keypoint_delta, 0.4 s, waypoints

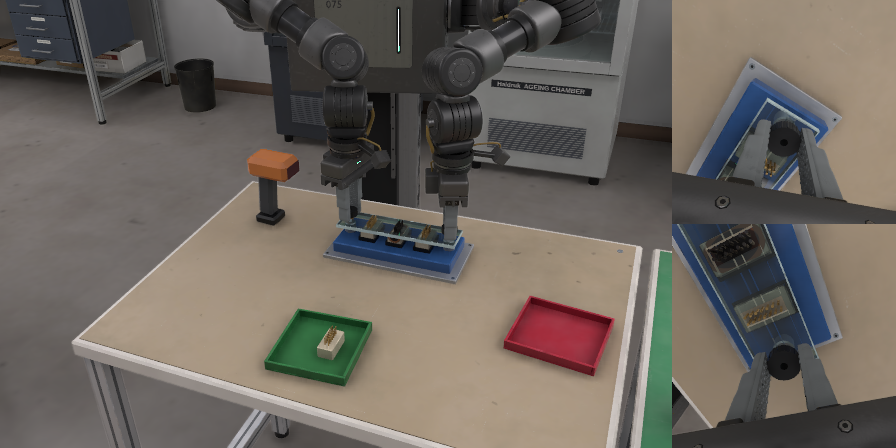R -6 670 1175, 0 100 0, -56 0 -83, 27. L 171 670 1097, 0 100 0, -7 0 -100, 26. Camera 744, -2 51 86, 100 5 0

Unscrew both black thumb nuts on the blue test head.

R500497500468500480532500520 L500497500518501532482501468
